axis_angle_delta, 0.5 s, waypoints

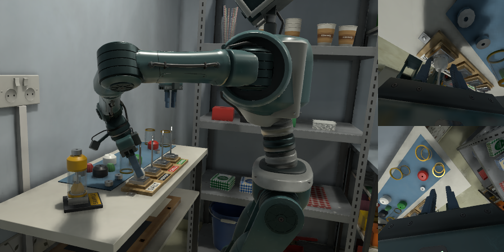R 474 -367 207, -1 0 -100, -49 -87 0, 24. L 381 150 59, -35 -23 -91, 54 -84 0, 47. Base. Camera -21 978 369, 28 -94 -18, -96 -29 5

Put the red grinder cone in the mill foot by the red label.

right position: 0.0 0.0 0.0
left position: 9.4 0.9 2.6; rotation: 0.00 0.00 1.00 34.6; gripper: 5.0
base: 0.0 0.0 0.0
